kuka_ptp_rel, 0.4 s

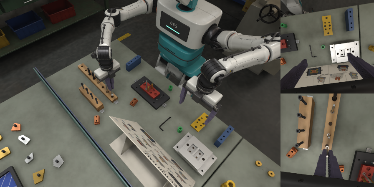R joints 93 8 -88 57 91 -93 -41, 571 -51 115, 1 1 -100, -100 0 -1, 7. L joints -24 128 31 92 124 -90 20, 435 393 261, 0 0 -100, 0 100 0, 128. Torso joints 362. Base. Camera 893 542 983, -39 -42 -82, -74 67 1

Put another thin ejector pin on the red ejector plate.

R: PTP_REL {A1 3.03, A2 -0.29, A3 1.17, A4 12.21, A5 3.04, A6 -2.16, A7 12.80}
R: GRIP(0.0)
L: PTP_REL {A1 0.03, A2 -0.06, A3 -0.03, A4 0.06, A5 -0.04, A6 0.02, A7 0.01}
